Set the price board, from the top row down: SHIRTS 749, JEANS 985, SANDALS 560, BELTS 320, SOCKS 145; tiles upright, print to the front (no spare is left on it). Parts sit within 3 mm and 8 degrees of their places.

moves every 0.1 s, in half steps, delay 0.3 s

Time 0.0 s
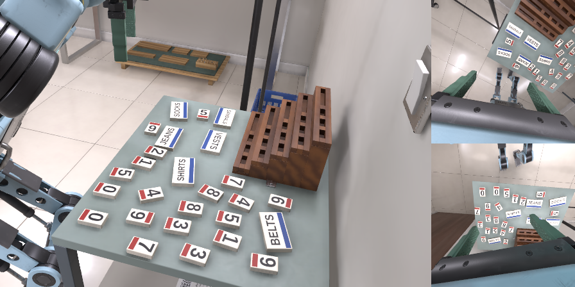C536 R466568411501600499492501600110e446550345 L481558496500600500509500400110e433540544

hold
B500503505
B500510517
B500518531
B500523541
B500524542
B500519533
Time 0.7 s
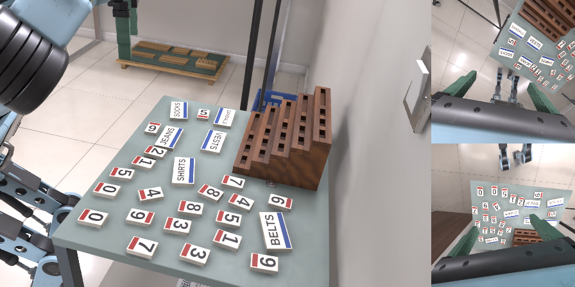C536 R467568416501600500489500599110e448550348 L479558502500600501512501401110e431540547

B500511519
hold
hold
hold
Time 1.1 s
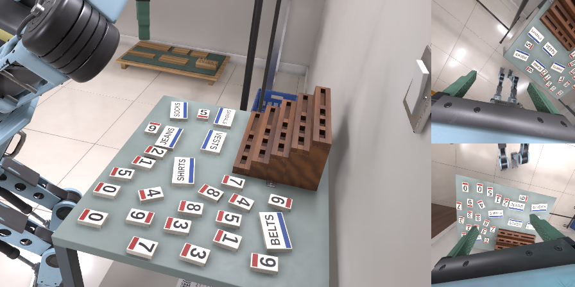C536 R469568439501600499478501597110e458550369 L471558525500600500523500403110e418540564

hold
hold
hold
hold
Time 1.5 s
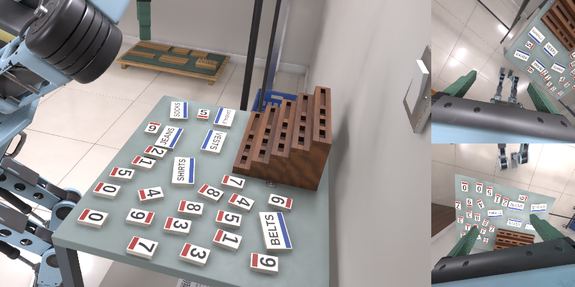C536 R469568438501600500478501597110e458550370 L471558524500600500523500403110e416540565

R500504502504506504500
R499510508509514509500
R497518512516528521500
R495522516521542530500
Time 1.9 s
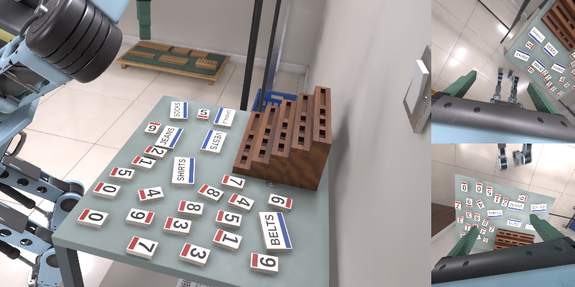C536 R469568438500600500478500598110e458550370 L471558525500600500523500403110e416540565

R498528520521554540500
R498528522520562549500e501536466
R498528522517564555500e499536464
R502526522515564557500e499540464
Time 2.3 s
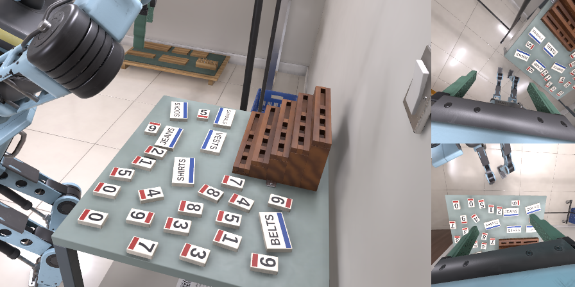C536 R468572441484598515505486599110e460554367 L471558525500600500523500403110e416540565

R506524524511564557500e499542466
R508522523507562560500e495540466
R512520523505560562500e493538468
R516520523505560564500e491538469
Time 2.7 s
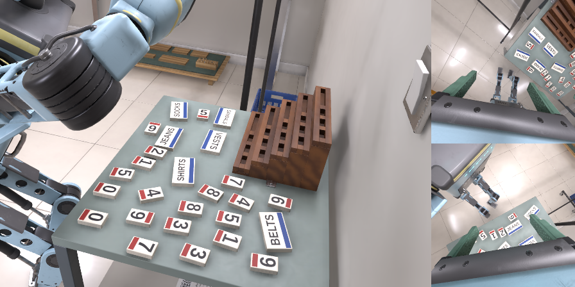C536 R468579446460582541557488581110e460562360 L471558525500600500523500403110e416540565

R520520522503558564500
R522520520501556564500
R524520520501556566500
R528520518502554568500
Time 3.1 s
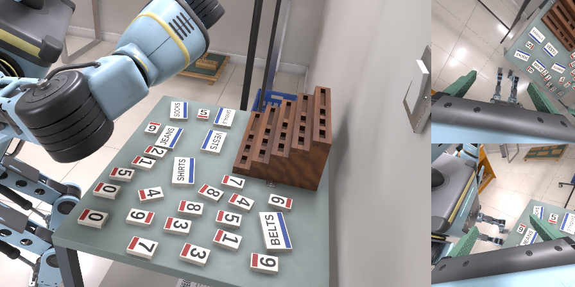C536 R472584452451555568587526542110e458573351 L471558525500600500523500403110e416540565

R529522516500552570500e482526473
R531524515500550570500e480516476
R531522515502550570500
R533526513502550572500
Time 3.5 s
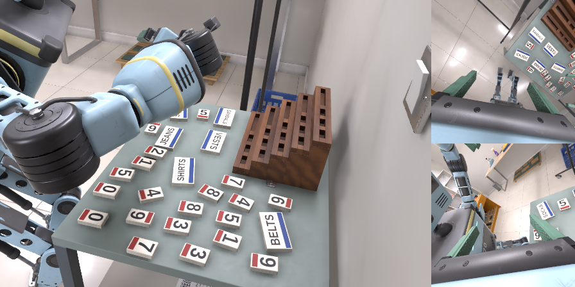C536 R478589456461531587571570507110e454580345 L471558525500600500523500403110e416540565

R535528509502546570500
R537530507502546572500
R535532505502548572500
R534534501504546572500
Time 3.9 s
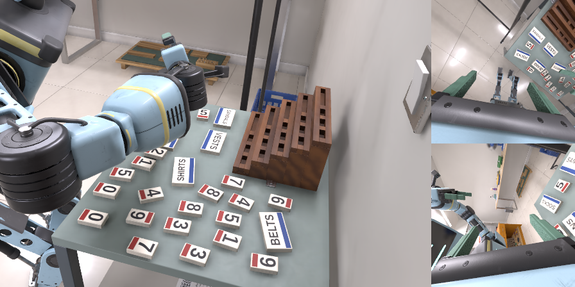C536 R484593459482515597530595491110e451583341 L471558525500600500523500403110e416540565

R534536497504546572500
R534538495504548572500
R529540492504550572500
R527542488504550570500
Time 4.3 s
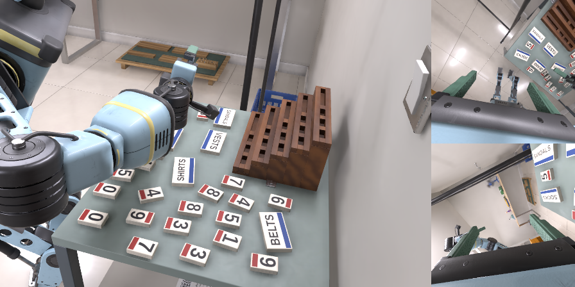C536 R492601459510510599471596493110e448586338 L471558525500600500523500403110e416540565

R523544482502550568500
R518546474500552568500e500486502
R513548467500556568500e502494504
R507552461497556566500e504498502
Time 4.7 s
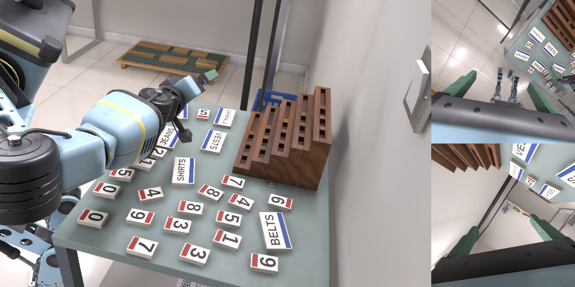C536 R498610457539521590427567516110e447585337 L471558525500600500523500403110e416540565

R503550458495558563500
R496550454493560561500
R492548449491564559500
R485548443491566557500
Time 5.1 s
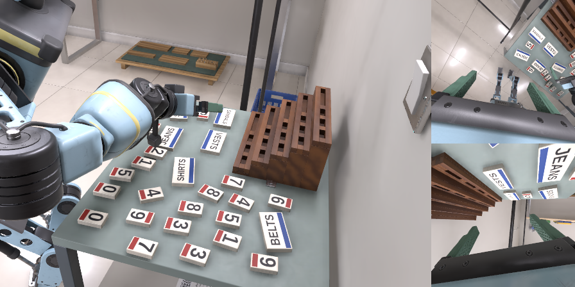C536 R500622448557550565419520555110e448583338 L471558525500600500523500403110e416540565

R481546441488566551500e520470526
R481542441484568547500
R479532446483562540500
R480526453487552531500
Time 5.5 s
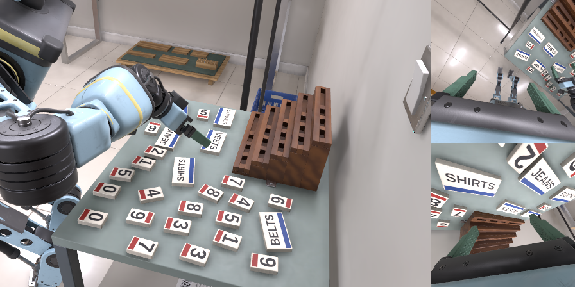C536 R497632436554578532452496588110e452578343 L471558525500600500523500403110e416540565

R485518467490538521500
R490510481493522513500
R495506492497510506500
R500504498
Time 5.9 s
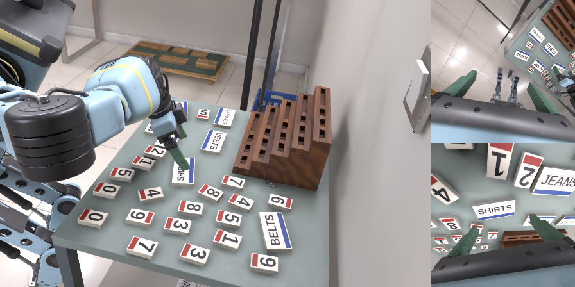C536 R493638426541591506489498599110e455575347 L471558525500600500523500403110e416540565

R500504500
R500502500
hold
hold
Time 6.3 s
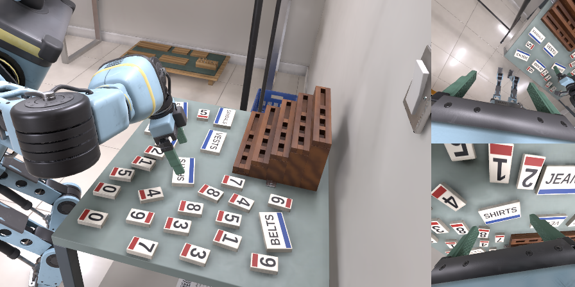C536 R492639424538592501496500600110e456575348 L471558525500600500523500403110e416540565

R502508498
R504518496498498498500
R506528496
R504534498e504508500
R502534498
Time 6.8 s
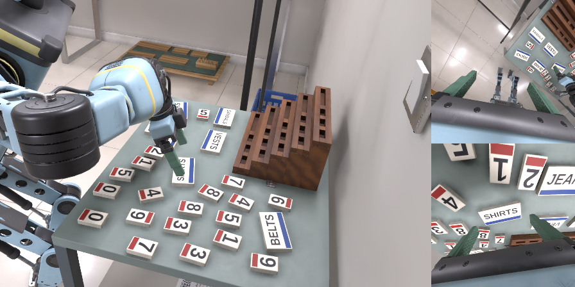C536 R492640424538592501496501600110e457575348 L471558525500600500523500403110e416540565

R500530500
R500522500
R500514500
R500506500
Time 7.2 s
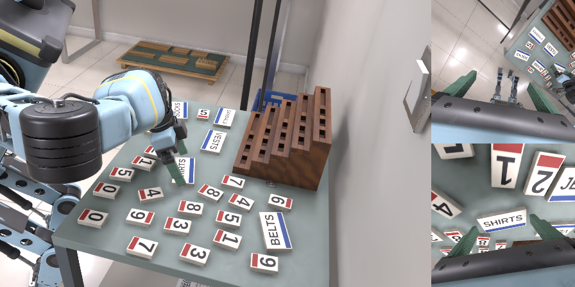C536 R493648423539592501495501600110e458578349 L471558525500600500523500403110e416540565

hold
hold
R500502500500500500460
R500502500500500500460
R500502500500500500460
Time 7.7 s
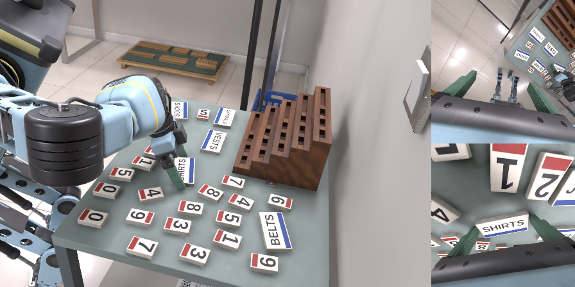C536 R493650424539592501495501600110e458579349 L471558525500600500523500403110e416540565

R500502500500500500490
R500494500500500500490
R500482500500500500490
R508460503496492498500
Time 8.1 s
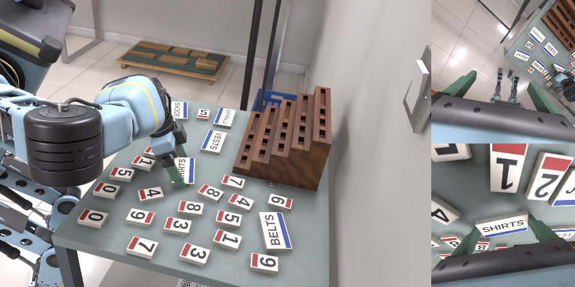C536 R493650424539592501495501600099e458579349 L471558525500600500523500403110e416540565

R521436510489478493500
R540424521477460488500e510468523
R559424531462440483500e521466538
R574430540454428480500e527462554
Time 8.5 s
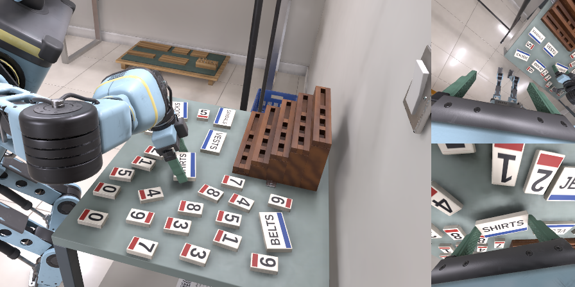C536 R495642425541591501487505599099e458576349 L471558525500600500523500403110e416540565

R584434545448426478500e527460562
R592436547446430478500e532478566
R596442550446434480500e530482570
R599446554442438483500e527474578
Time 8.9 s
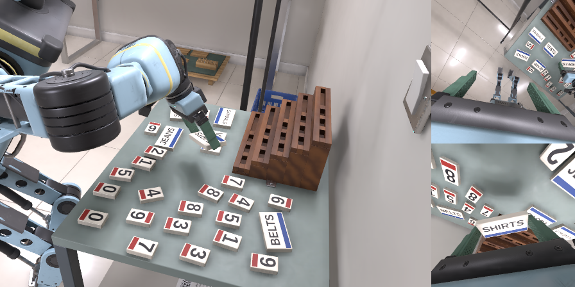C536 R508628431552585496449534579099e461570357 L471558525500600500523500403110e416540565

R601448558441440485500e523472586
R601452560441442485500e520476591
R605454560437444485500e516482595
R603456560433448486500e512490601
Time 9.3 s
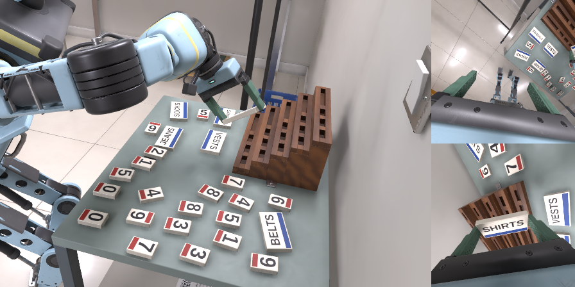C536 R532614445567574490428567518099e469563378 L471558525500600500523500403110e416540565

R603462560431450488500e511500607
R599470558427452488500e507512608
R595474558423452488500e505528610
R587484553421454488500e503540608
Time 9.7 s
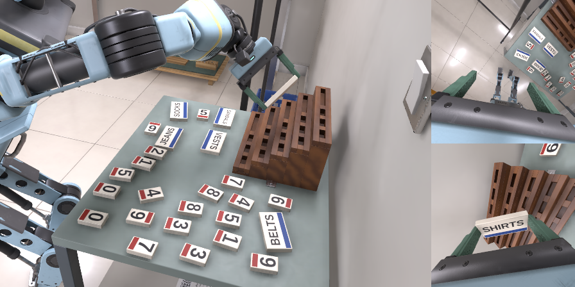C536 R555604458578561485439566455099e473561400 L471558525500600500523500403110e416540565

R578492546419458491500e498556600
R563500537427466492500e497566587
R546510524445478492500e493564567
R531512511465486495500
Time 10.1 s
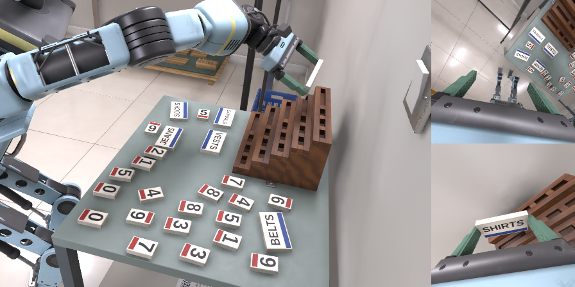C536 R574600470587545481466526409099e473569424 L471558525500600500523500403110e416540565

R518514504482492497500
R510510501
R504510500498500500500
R500506500
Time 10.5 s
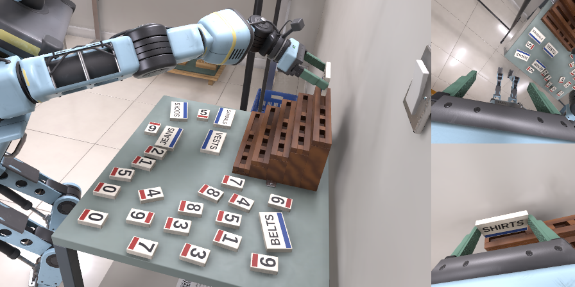C536 R581602474591537479478500402099e472579434 L471558525500600500523500403110e416540565

hold
hold
hold
hold
